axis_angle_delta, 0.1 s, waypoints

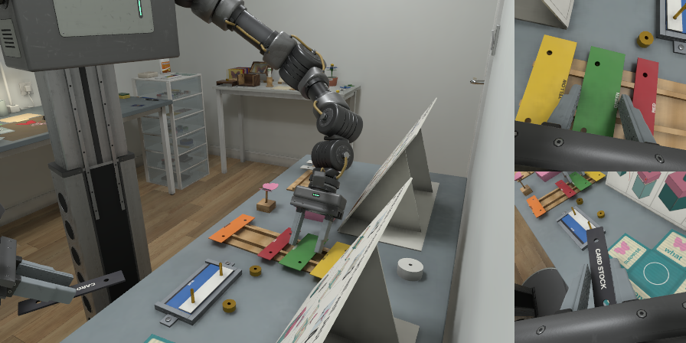R 472 -292 144, 21 76 -62, 96 -27 0, 27. L 545 174 29, 12 -59 -80, -98 -19 0, 51. Base. Camera 990 -407 487, -66 65 -37, 71 70 -3

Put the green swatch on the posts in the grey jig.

right position: 0.0 0.0 0.0; gripper: 2.2
left position: -0.3 -0.8 4.4; rotation: -0.90 -0.43 -0.05 0.7; gripper: 4.5
base: 0.0 0.0 0.1
